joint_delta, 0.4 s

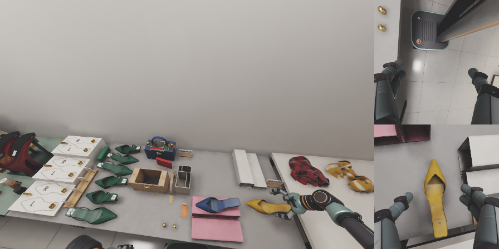R joints -19 51 75 84 -57 -17, 339 -494 130, 21 34 -92, 97 -20 15, 88, tips 0 -53 146, 12 52 147, -12 52 147. L joints -56 27 137 30 -86 19, 90 240 207, -21 -20 -96, -98 0 21, 120, tips 0 69 146, 12 -68 146, -12 -68 147. Torso joints 898. Base. Head 0 43. Camera 133 -1 925, 73 0 -68, 0 -100 0

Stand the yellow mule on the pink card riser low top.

R555441413463490443499t500500500i500501500m500500500 L500499500499500499499t500500500i500500500m500500500 B500500500 E499500
